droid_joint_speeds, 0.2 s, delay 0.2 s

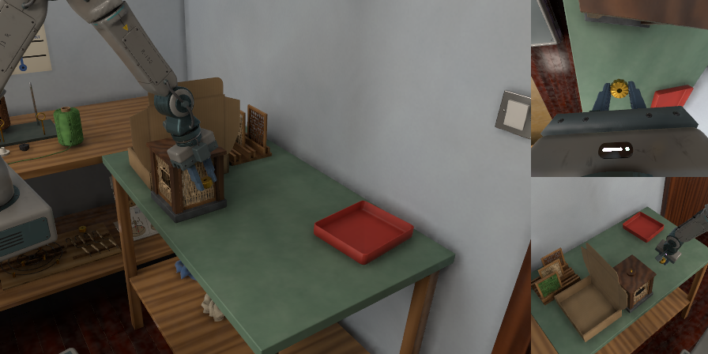R joints 38 31 16 119 -29 15 -89, 514 -211 164, 27 -12 -95, 96 3 27, 31. Torso joints 598. Base. Camera -103 -1062 720, 62 64 -46, 73 -68 3

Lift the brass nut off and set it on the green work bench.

[-0.04, 0.28, -0.09, -0.20, 0.27, 0.17, 0.36, 0.81, 0.000, 0.000, 0.000, 0.00]
